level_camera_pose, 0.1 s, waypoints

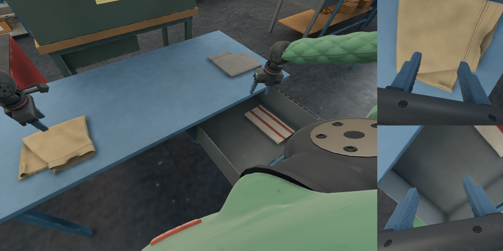R 344 573 649, -7 100 7, 100 7 -1, 64. L -556 520 416, -9 98 15, 52 17 -84, 53. Base. Head -33 52. Camera 1512, 0 79 61, 100 0 0
R586643412493600507600507499064 L361630354491598515552517416053 B500500500 E500500

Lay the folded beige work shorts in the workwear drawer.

R574640409494600504599505512067 L359631353488598518552521417053 E502500
